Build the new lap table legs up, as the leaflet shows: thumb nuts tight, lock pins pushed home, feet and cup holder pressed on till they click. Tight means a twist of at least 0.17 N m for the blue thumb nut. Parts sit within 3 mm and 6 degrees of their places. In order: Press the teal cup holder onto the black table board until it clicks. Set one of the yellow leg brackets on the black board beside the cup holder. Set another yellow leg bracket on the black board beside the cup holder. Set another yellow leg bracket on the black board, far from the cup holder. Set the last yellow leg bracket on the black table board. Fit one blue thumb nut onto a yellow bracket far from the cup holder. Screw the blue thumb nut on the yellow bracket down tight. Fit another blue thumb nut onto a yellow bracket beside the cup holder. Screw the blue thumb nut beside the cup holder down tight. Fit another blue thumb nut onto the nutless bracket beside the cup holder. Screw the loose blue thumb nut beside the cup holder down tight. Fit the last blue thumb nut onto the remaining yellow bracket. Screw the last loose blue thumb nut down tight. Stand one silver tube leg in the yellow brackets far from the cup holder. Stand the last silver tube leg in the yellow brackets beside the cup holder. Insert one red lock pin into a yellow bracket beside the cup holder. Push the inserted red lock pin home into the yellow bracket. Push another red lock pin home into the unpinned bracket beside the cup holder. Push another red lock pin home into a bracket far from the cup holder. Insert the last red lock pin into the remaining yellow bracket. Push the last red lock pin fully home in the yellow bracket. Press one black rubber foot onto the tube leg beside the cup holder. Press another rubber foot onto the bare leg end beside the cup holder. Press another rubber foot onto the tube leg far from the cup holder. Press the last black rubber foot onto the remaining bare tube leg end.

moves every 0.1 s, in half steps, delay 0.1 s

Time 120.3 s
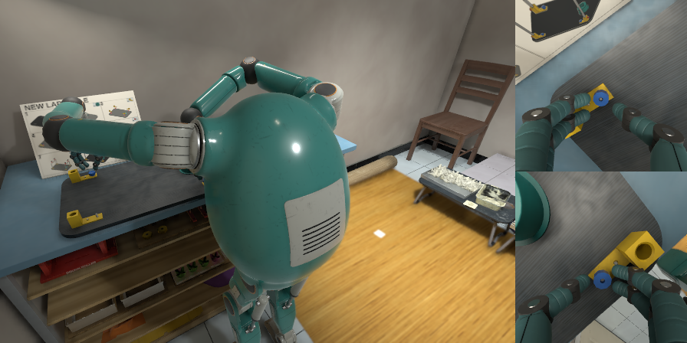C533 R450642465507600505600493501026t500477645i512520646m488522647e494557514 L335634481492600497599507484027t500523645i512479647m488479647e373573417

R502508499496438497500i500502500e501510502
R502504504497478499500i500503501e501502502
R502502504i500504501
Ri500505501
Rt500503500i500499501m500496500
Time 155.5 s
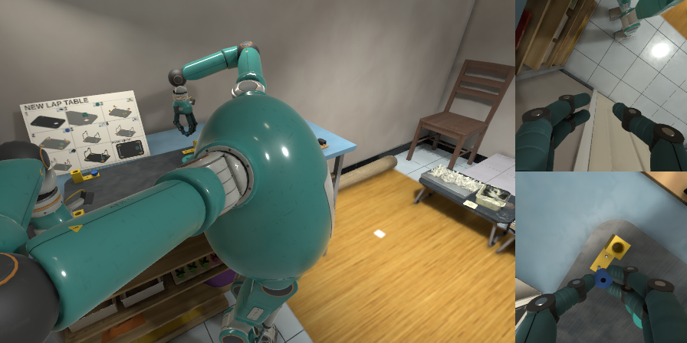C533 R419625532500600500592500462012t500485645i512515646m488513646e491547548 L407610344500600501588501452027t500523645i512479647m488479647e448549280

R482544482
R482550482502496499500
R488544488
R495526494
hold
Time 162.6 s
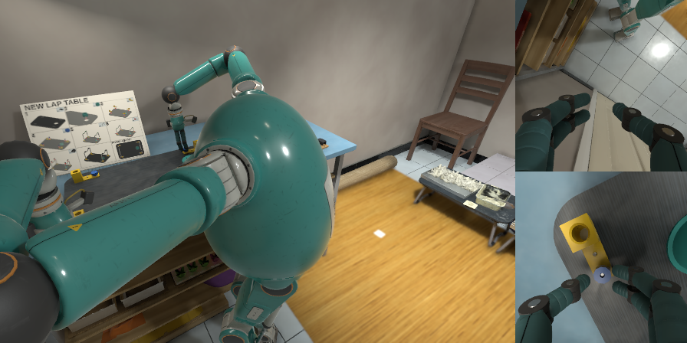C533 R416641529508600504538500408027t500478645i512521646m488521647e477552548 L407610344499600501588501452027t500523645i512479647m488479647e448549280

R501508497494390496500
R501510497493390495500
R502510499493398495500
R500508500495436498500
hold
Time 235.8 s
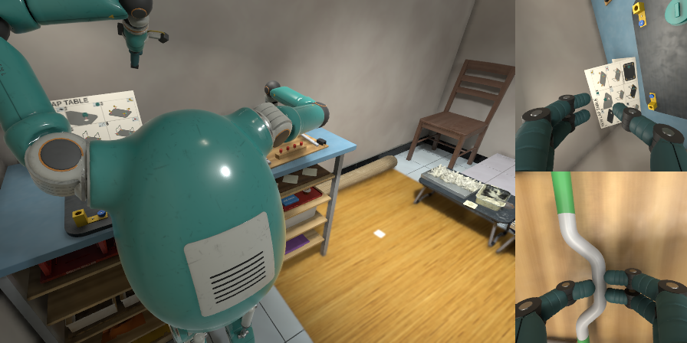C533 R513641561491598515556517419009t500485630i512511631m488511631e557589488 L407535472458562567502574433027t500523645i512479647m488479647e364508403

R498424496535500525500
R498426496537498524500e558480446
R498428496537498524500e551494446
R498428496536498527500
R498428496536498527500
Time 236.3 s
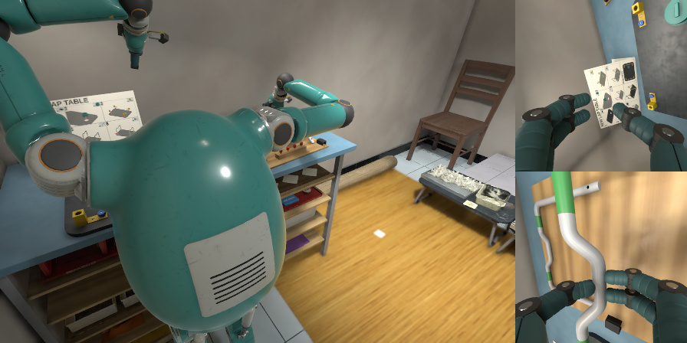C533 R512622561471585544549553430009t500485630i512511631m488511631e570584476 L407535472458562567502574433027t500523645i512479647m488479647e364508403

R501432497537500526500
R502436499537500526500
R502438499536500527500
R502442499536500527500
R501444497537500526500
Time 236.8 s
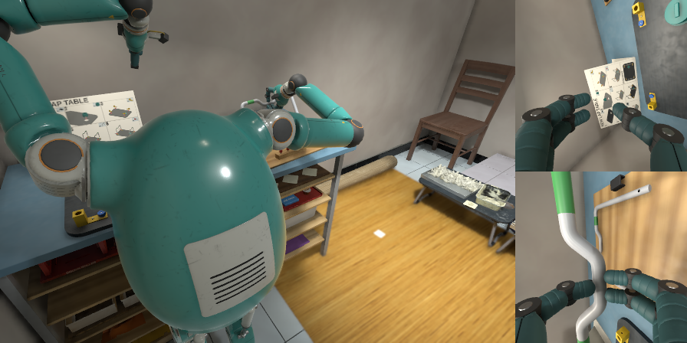C533 R512602561452551571529586458009t500485630i512511631m488511631e576600461 L407535472458562567502574433027t500523645i512479647m488479647e364508403

R503450496537500526500i500483489m500483489
R501452497537500526500
R502454499537500526500
R497456499535500525500
R478460495527498518500
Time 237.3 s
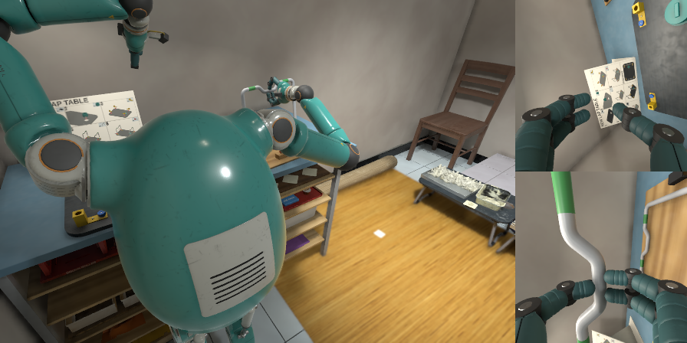C533 R512588561445511583506599491009t500485630i512511631m488511631e571617453 L407535472458562567502574433027t500523645i512479647m488479647e364508403

R454462492517494512500
R424468486508490507500
R400476483504486503500
R388478482500482500500
R386480483500480500500
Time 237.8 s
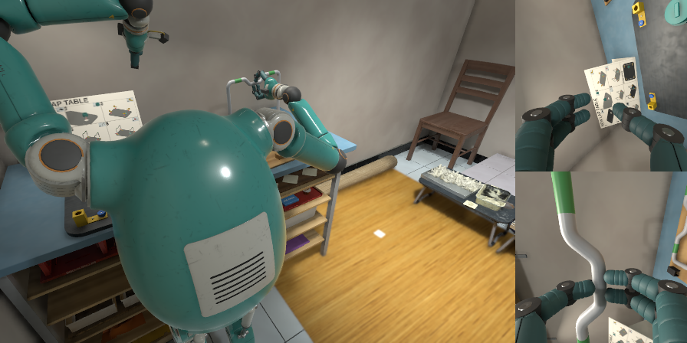C533 R490580558436501577501600500009t500485630i512511631m488511631e563621462 L407535472458562567502574433027t500523645i512479647m488479647e364508403

R387482480500480500500
R388484477500478500500
R389484475499476498500e461484553
R389486470499476498500e459484552
R393488464500476500500e454490547
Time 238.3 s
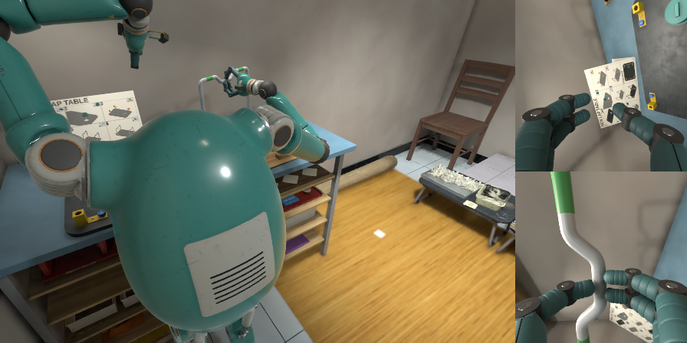C533 R458575551421501562501600500009t500485630i512511631m488511631e551619478 L407535472458561567502574433027t500523645i512479647m488479647e364508403

R395494459500474500500
R396492453500472500500
R398494448500472500500
R400498442500472500500
R403498439498472501500
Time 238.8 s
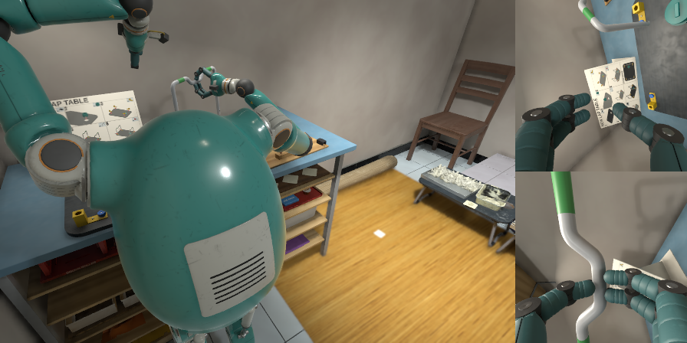C533 R429573537408501540501600500009t500485630i512511631m488511631e537618488 L407535472458562567502574433027t500523645i512479647m488479647e364508403

R404498438500472500500
R405500435500472500500
R405500435500472500500
R405500435500472500500
R405500435500472500500t500518488i500483488m500484489
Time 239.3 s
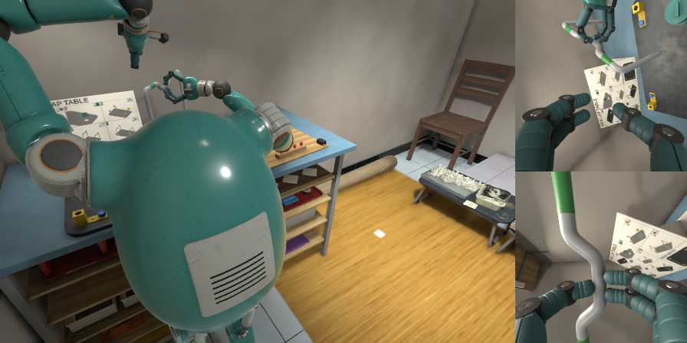C533 R402573519401501514501600500009t500485630i512511631m488511631e518617495 L407535472458562567502574433027t500523645i512479647m488479647e364508403

R407502434500472500500
R410502431500474500500
R412504426500474500500
R415506419500474500500
R421506417500474500500
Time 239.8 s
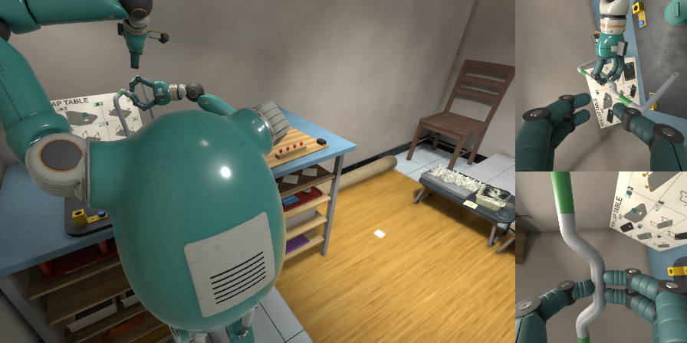C533 R377574498401501488501600501009t500484630i512511630m488511631e497615496 L407535472458562567502574433027t500523645i512479647m488479647e364508403

R426508414500476500500
R430512409500476500500
R436514407500478500500
R439514405500478500500
R440516402500480500500
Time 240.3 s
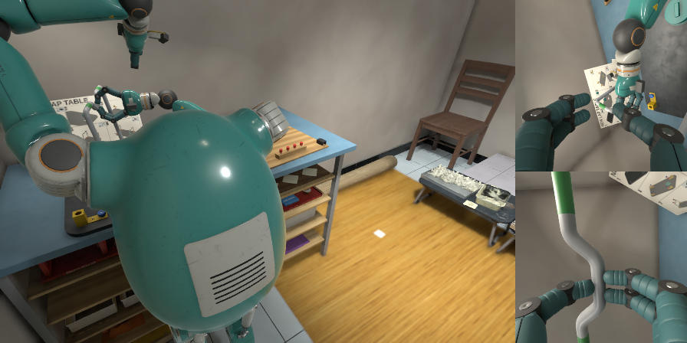C533 R358578472406501466500600501009t500484630i512511630m488511631e478615492 L407535472458562567502574433027t500523645i512479647m488479647e364508403

R440518402499482498500
R443518403500482500500
R447520410500484500500
R459520431500490500500
R474520453500494500500
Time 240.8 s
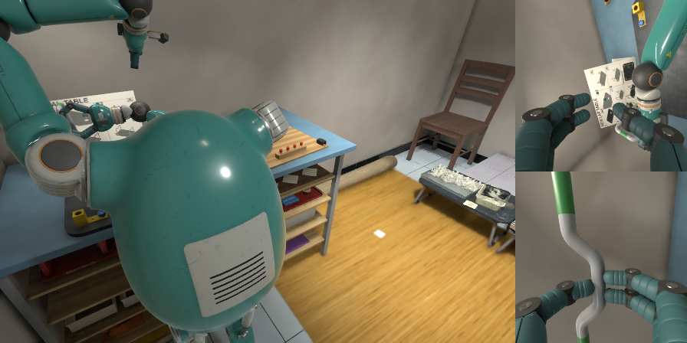C533 R343583447412501452500600501009t500484630i512511630m488511631e463615483 L407535472458562567502574433027t500523645i512479647m488479647e364508403

R488512477
hold
hold
hold
Rt500519486m500485491
R500500500
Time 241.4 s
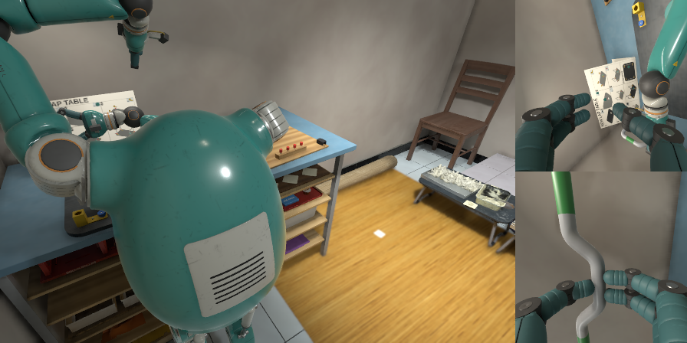C533 R342585444413501451500600501009t500484630i512511630m488511631e461615481 L407535472458562567502574433027t500523645i512479647m488479647e364508403

R499506494497498504500
R497514490493498508500
R497516490491498509500
R499512489495498507500
R499506494
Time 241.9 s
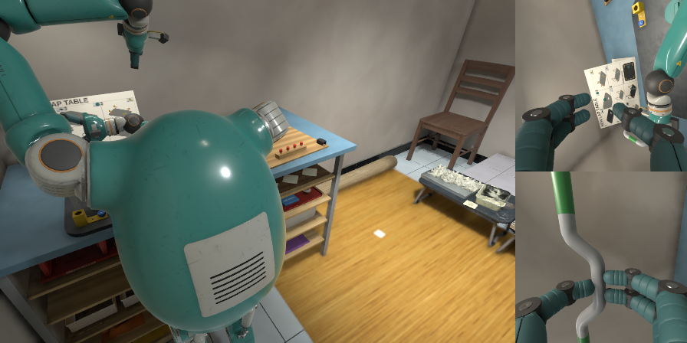C533 R341587442414493450494600496009t500484630i512511630m488511631e461620476 L407535472458562567502574433027t500523645i512479647m488479647e364508403

R499502498498500501500
hold
hold
R501504497
R503512496501498502500
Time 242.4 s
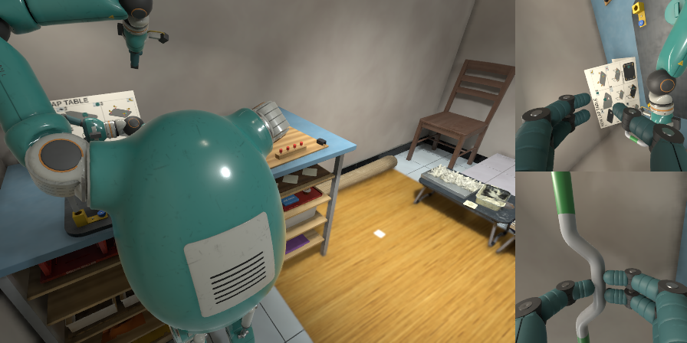C533 R341588442414492450494600495009t500484630i512511630m488511631e461621476 L407535472458562567502574433027t500523645i512479647m488479647e364508403

R501516497
R500514500
R500514500
R501518502
hold
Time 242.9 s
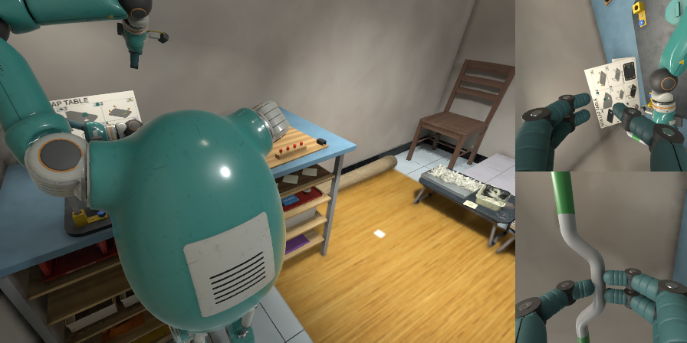C533 R341591441414492449493600496009t500484630i512511630m488511631e462623474 L407535472458562567502574433027t500523645i512479647m488479647e364508403

R501498502500500500500
hold
L502496499
hold
hold
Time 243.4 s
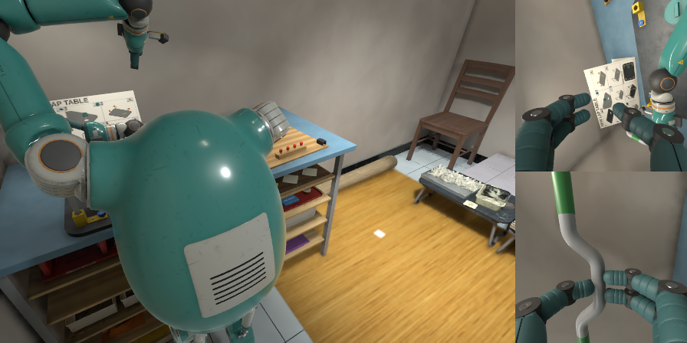C533 R341591441414492449493600497009t500484630i512511630m488511631e462623474 L407535471458562567502574433027t500523645i512479647m488479647e364508403

hold
hold
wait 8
R499498503e511454553
Re513436572
Rt500519485i500484490m500486492e509444549
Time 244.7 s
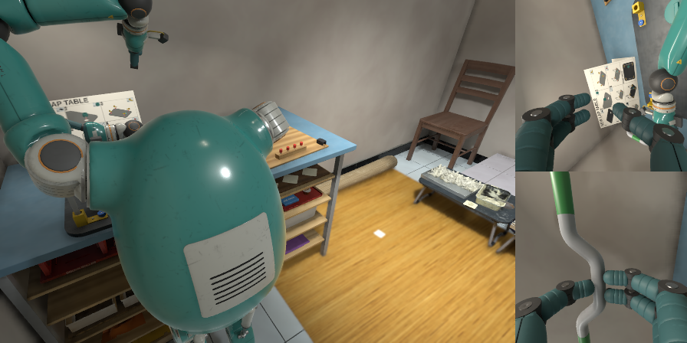C533 R341590442414492449493600496009t500484630i512511630m488511631e463615483 L407535472458561567502574433027t500523645i512479647m488479647e364508403

Re504460531
R499498498e502462526
Re501472520
hold
hold
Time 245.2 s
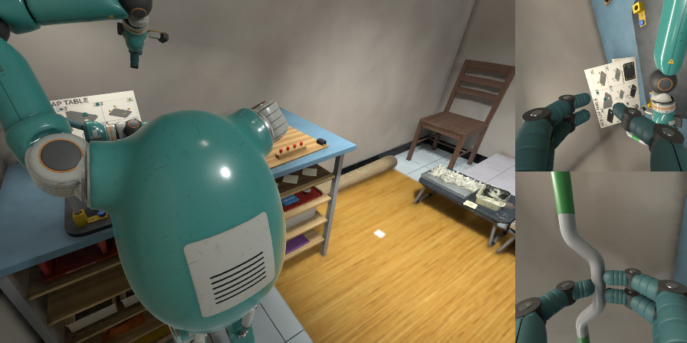C533 R341591442414492449493600496009t500484630i512511630m488511631e464607489 L407535472458561567502574433027t500523645i512479647m488479647e364508403

hold
R502500499
hold
R501506502
R500510500
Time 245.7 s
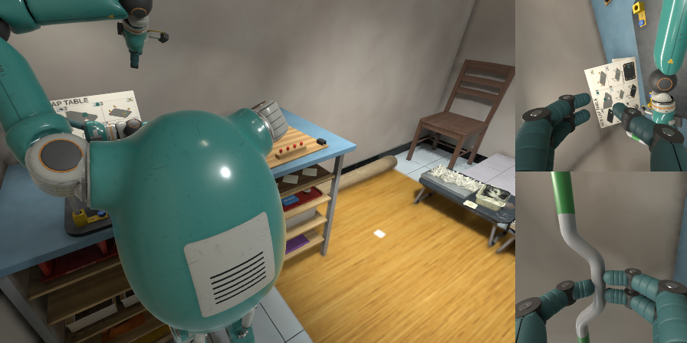C533 R342591442414492449493600496009t500484630i512511630m488511631e464608489 L407535472458561567502574433027t500523645i512479647m488479647e364508403

R500510500
R499512503
R500512504
hold
hold
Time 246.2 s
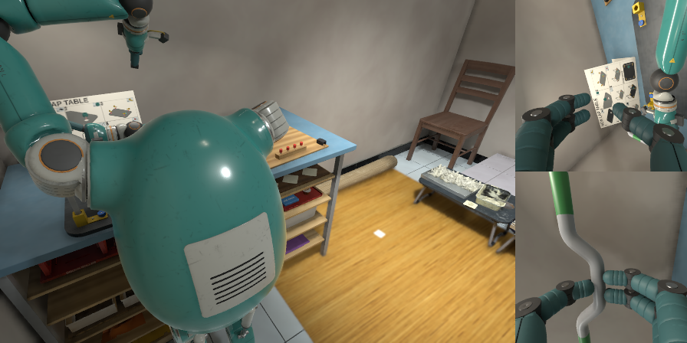C533 R342592440415492449492600497009t500484631i512510630m488510631e464609488 L408535472458561567502574433027t500523645i512479647m488479647e364508403

hold
R497506508496502497500
R497504508494502496500
R497506508t500520484i500485491
R498510505
hold
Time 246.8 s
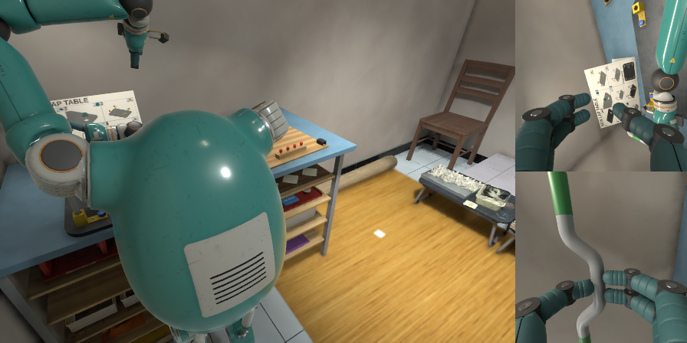C533 R342592441414491449493600495009t500484631i512510630m488511631e464609488 L408535472458561567502574433027t500523645i512479647m488479647e364508403

hold
hold
R497508508496500496500
hold
hold
R498510505
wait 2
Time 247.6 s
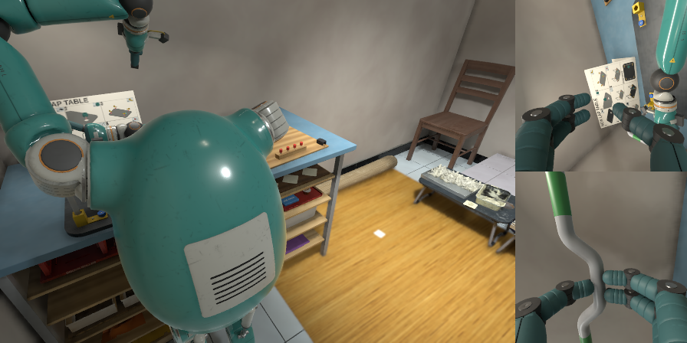C533 R342592440414491449493600494009t500484631i512510630m488511631e464609488 L408535472458561567502574433027t500523645i512479647m488479647e364508403

hold
R497508508496500496500
R497508508493500495500
R497510508
R498512505496502497500
hold
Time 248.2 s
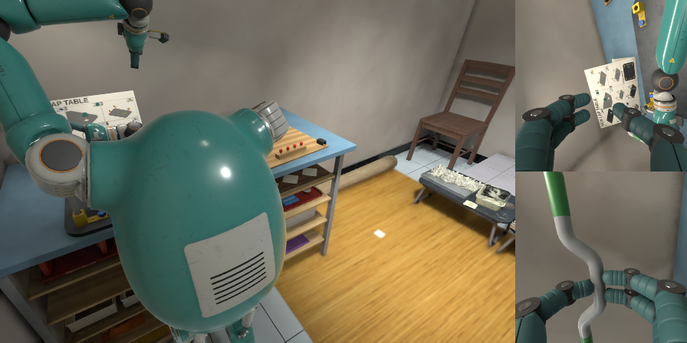C533 R342594442414492450495600492009t500484631i512510631m488511631e465610488 L407535472458562567502574433027t500523645i512479647m488479647e364508403

hold
hold
Rt500521483m500486493
R500502500
R500514500500500500500
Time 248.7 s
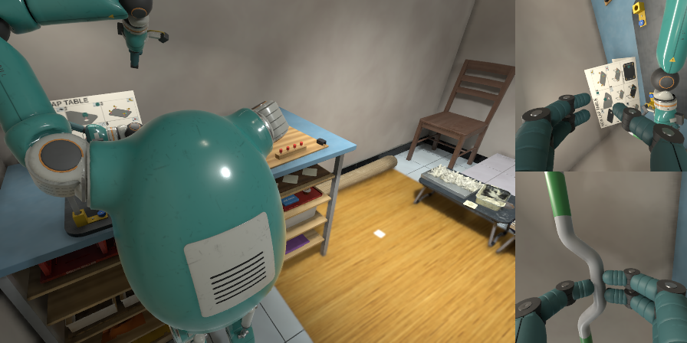C533 R342594442414492450495600492009t500484631i512510631m488511631e465610488 L407535472458561567502574433027t500523645i512479647m488479647e364508403

R500526500504500503500
R500532500504500503500
R500530500504500503500
R500518500
hold
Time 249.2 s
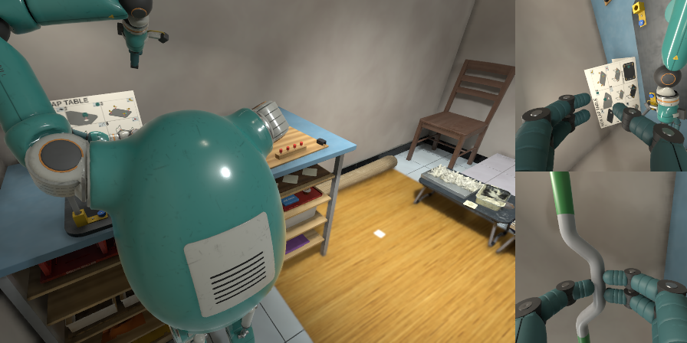C533 R342599442414491449493600495009t500484631i512510631m488510631e465616484 L407535472458561567502574433027t500523645i512479647m488479647e364508403

hold
R500506500502500499500t500516487i500489493m500490494
R500504500t500506496i500496498m500496498
R500502500t500499500i500501500m500501500
Rt500498500i500502500m500502500
R500500500t500496500i500504500m500504500
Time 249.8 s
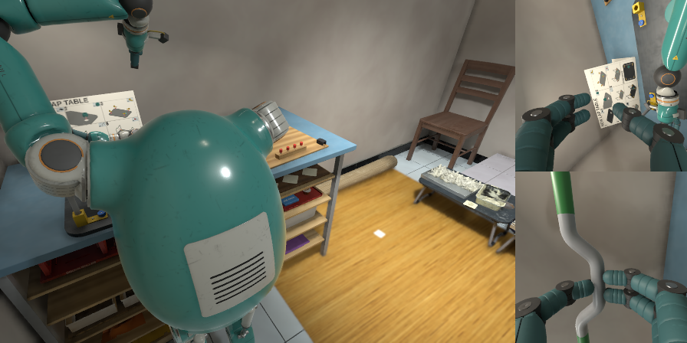C533 R342600441414492449493600496010t500483631i512510631m488510631e465616484 L407535472458562567502574433027t500523645i512479647m488479647e364508403

R501498502t500495500i500505500m500505500
R512500505t500490499i500512500m500513500
R522502513t500493499m500511499
R531504518t500496499
R534504519
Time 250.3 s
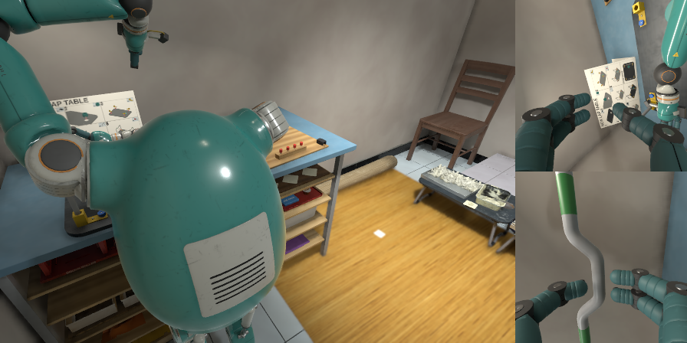C533 R345600443414492449493600496031t500474630i512521631m488522631e470616487 L407535472458561567502574433027t500523645i512479647m488479647e364508403

R534504519t500501500
R535504521
R534504519
R530502516
R518502509
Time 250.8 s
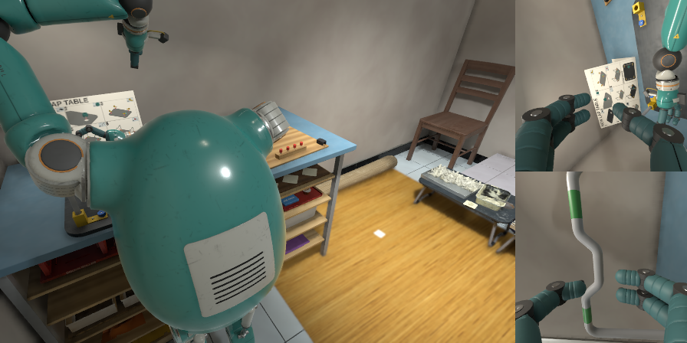C533 R354601449414492449493600496032t500475630i512524631m488524630e479618490 L407535472458561567502574433027t500523645i512479647m488479647e364508403

hold
hold
hold
hold
hold
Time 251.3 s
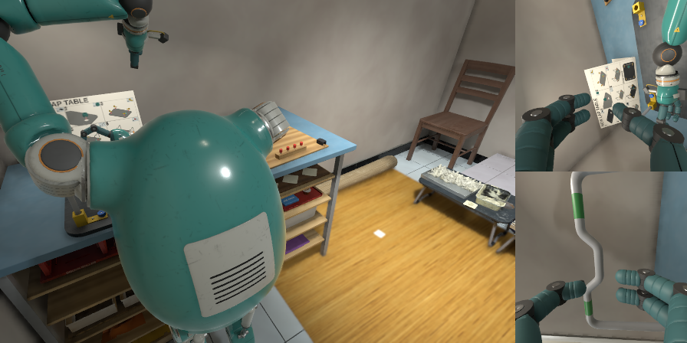C533 R356601449414492449493600496032t500475630i512524631m488524630e480618490 L407535472458562567502574433027t500523645i512479647m488479647e364508403

B499498501
B498496503
B497494506
B496491508
B494489509
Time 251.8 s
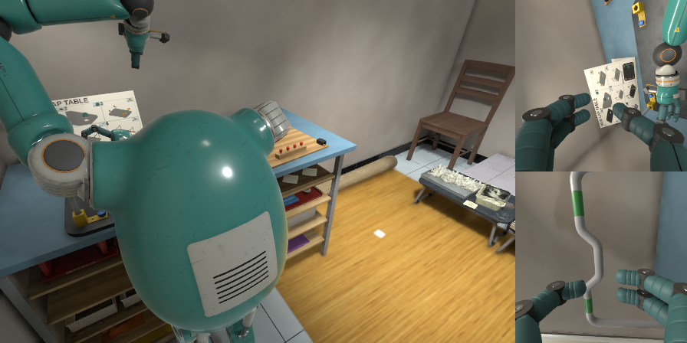C533 R357601448415492448493600496032t500475630i512524631m488524630e481618491 L408535471458562566502574433027t500523645i512479647m488479647e367508402

B493487511
B492484513
B492482515
B491480516
B489478518
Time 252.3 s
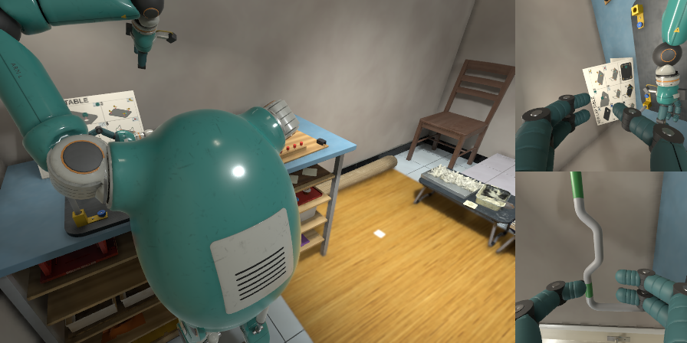C533 R364601444418492444493600495032t500475630i512524631m488524630e485618493 L414535470454561564506574433027t500523645i512479647m488479647e376508398

B488476520
B488475521
B487473523
B486471524
B485469526
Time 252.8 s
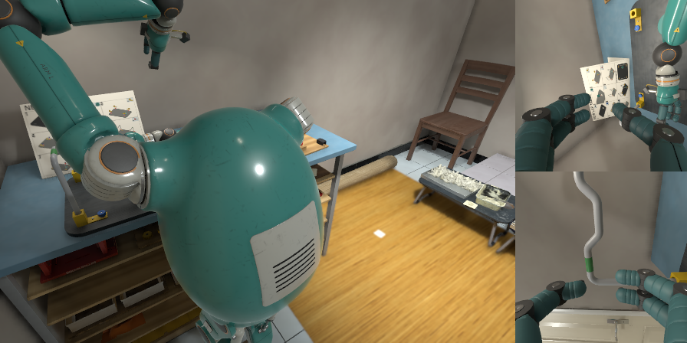C533 R374601438422492438494600495032t500475630i512524631m488524630e492618496 L422535468449562560511574434027t500523645i512479647m488479647e391508393

B485468527
B484466528
B484465529
B483464530
B483463530
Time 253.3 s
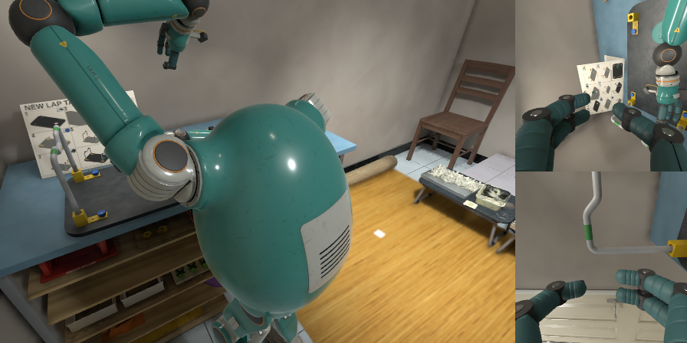C533 R388601432429492430494600494032t500475630i512524631m488524630e499618501 L433535466444562555517574435027t500523645i512479647m488479647e407508389

B482462531
B482461532
B482461533
B482461533
B481460534
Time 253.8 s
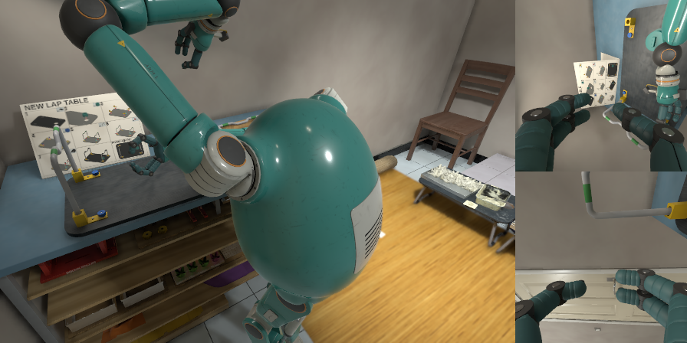C533 R408601427439492421495600494032t500475630i512524631m488524630e510618510 L448535466437561547526574438027t500523645i512479647m488479647e435508386

B481459534
B481459533
B481460533
B481460533
B481460533
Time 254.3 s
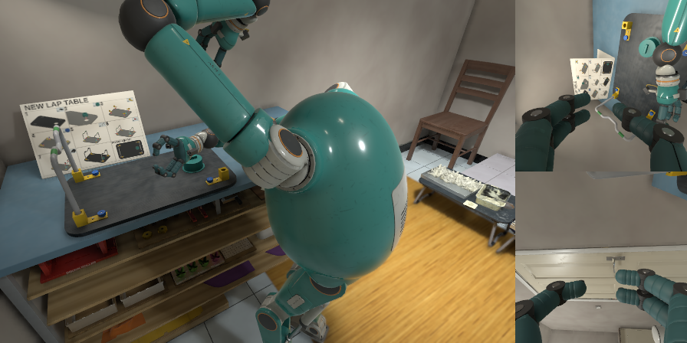C533 R428601423449492414496600493032t500475630i512524631m488524630e518618519 L463535468431561539534574442027t500523645i512479647m488479647e460508387

B482460533
B482461533
B482462532
B483463530
B483464530
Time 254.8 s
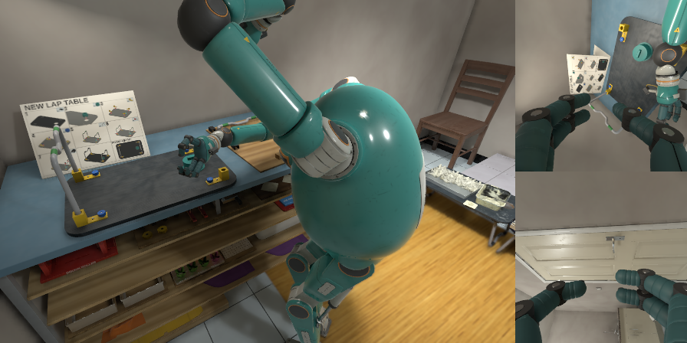C533 R447601423460492409497600492032t500475630i512524631m488524630e524618529 L476535471427561530541574447027t500523645i512479647m488479647e483508391

B483465529
B484467528
B485468526
B486469525
B486471524
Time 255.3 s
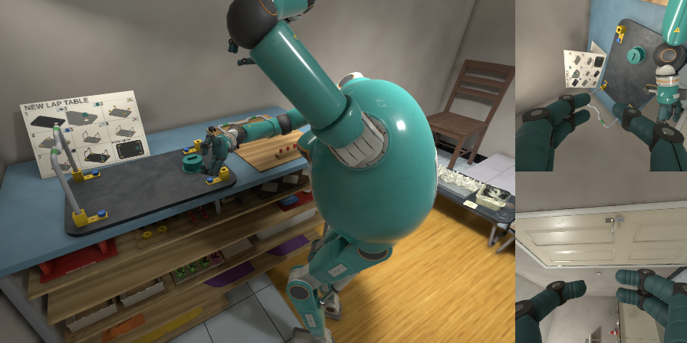C533 R464601424470492405498600492032t500475630i512524631m488524630e529618538 L487535475424561522546574451027t500523645i512479647m488479647e502508396

B487473523
B488475522
B489476520
B489478518
B490481516
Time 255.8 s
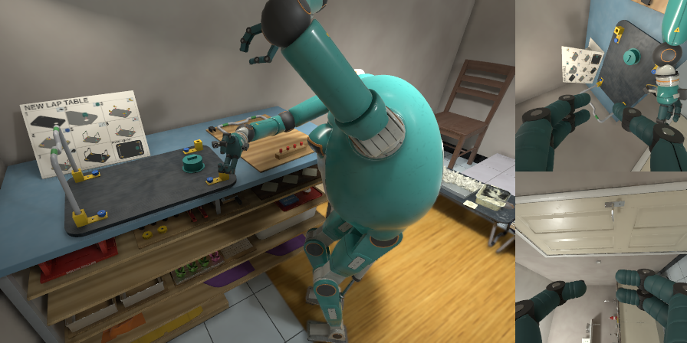C533 R476601426478492403498600492032t500475630i512524631m488524630e532618545 L495535479423561516550574455027t500523645i512479647m488479647e517508401

B492483514
B493485513
B494487511
B494489509
B496491507
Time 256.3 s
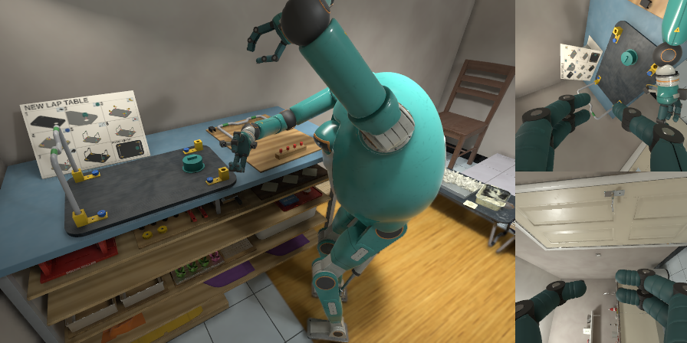C533 R484601428483492402499600492032t500475630i512524631m488524630e533618549 L500535482422562512552574458027t500523645i512479647m488479647e525508405

B497494505
B498497503
hold
hold
hold
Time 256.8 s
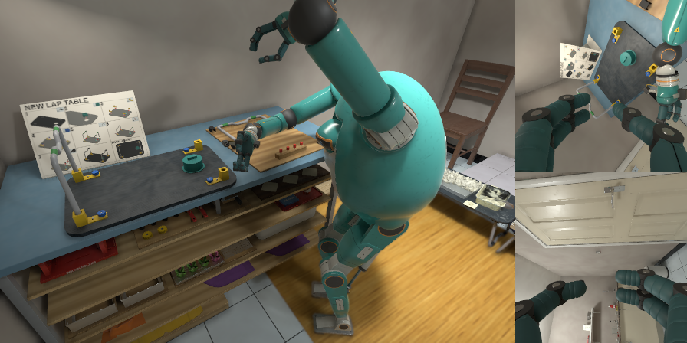C533 R486601429484492402499600492032t500475630i512524631m488524630e534618550 L502535483422562511553574458027t500523645i512479647m488479647e527508406

hold
hold
R500504527504506498500
R499510556508512494500
R497514584513520489500
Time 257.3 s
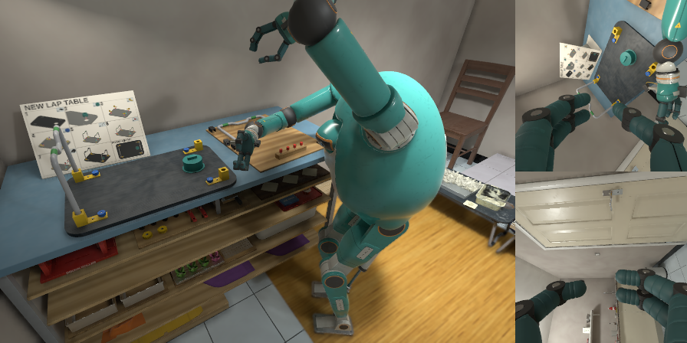C533 R485602435480495402501600495032t500475630i512524631m488524630e534614558 L501535483422562511553574458027t500523645i512479647m488479647e527508406

R498518599516526488500
R497516606519530484500e493318602
R494518610520534481500
R491522612521538479500
R493522615522540476500
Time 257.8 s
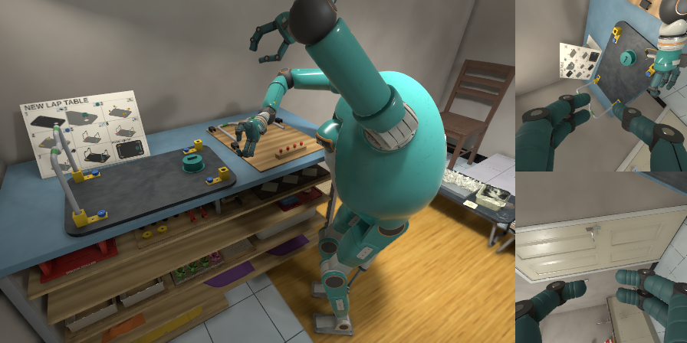C533 R484608464453517414517598509032t500475630i512524631m488524630e535572582 L502535483422562511553574458027t500523645i512479647m488479647e527508406

R494522614522542471500
R493522613521544470500
R493522608520544468500
R493522608519544466500
R492524609518546464500e530412489
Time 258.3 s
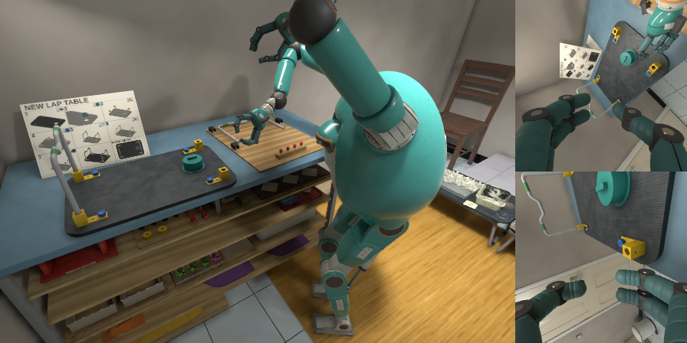C533 R482614494433544441546588513032t500475630i512524631m488524630e544549587 L502535483422562511553574458027t500523645i512479647m488479647e527508406

R492524609515548463500e526414480
R490522610513548462500e525432483
R490522610512548461500e523458493
R489524608509548460500e518476500
R487522609505548460500e516486505
